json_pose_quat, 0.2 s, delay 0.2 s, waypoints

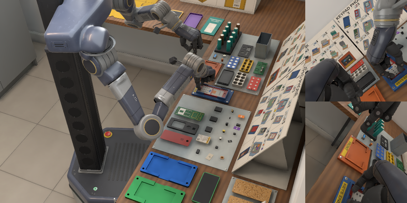R 437 7 791, 0 0 -100, 39 92 0, 6, tips 15 31 124, 16 61 125, 6 43 74, -10 40 66, -21 39 59. L 408 116 876, 29 -14 -95, -85 42 -32, 0, tips 21 -44 80, 18 -48 124, 6 -44 74, -10 -40 66, -22 -38 59. Base. Camera 439 -1351 1992, -11 72 -69, 99 10 -6
{"right": {"position": [0.437, 0.007, 0.791], "rotation": [0.000, -0.197, -0.980, -0.001], "gripper": 0.006, "thumb": [0.015, 0.031, 0.124], "index": [0.016, 0.061, 0.125], "middle": [0.006, 0.043, 0.074], "ring": [-0.010, 0.040, 0.066], "little": [-0.021, 0.039, 0.059]}, "left": {"position": [0.408, 0.116, 0.876], "rotation": [0.087, -0.523, 0.837, -0.136], "gripper": 0.000, "thumb": [0.021, -0.044, 0.080], "index": [0.018, -0.048, 0.124], "middle": [0.006, -0.044, 0.074], "ring": [-0.010, -0.040, 0.066], "little": [-0.022, -0.038, 0.059]}, "base": [0.000, 0.000, 0.000]}

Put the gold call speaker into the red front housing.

{"right": {"position": [0.438, 0.005, 0.798], "rotation": [0.000, -0.193, -0.981, 0.000], "gripper": 0.005, "thumb": [0.016, 0.032, 0.125], "middle": [0.006, 0.043, 0.073], "little": [-0.022, 0.039, 0.059]}, "left": {"index": [0.017, -0.048, 0.125], "middle": [0.006, -0.043, 0.075], "ring": [-0.010, -0.040, 0.067]}}
